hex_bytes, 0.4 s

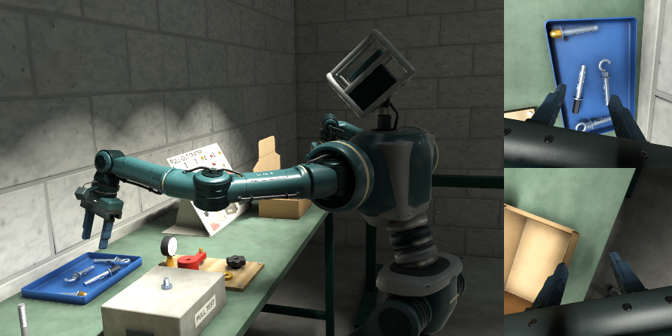R 269 358 1862, -9 94 33, 97 1 24, 60. L -423 385 1179, -27 96 -4, -79 -20 59, 61. Base. Camera 509, -1 18 98, 100 4 0

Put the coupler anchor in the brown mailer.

80080080080080080074D8507F685E81D7FF79271C800800800
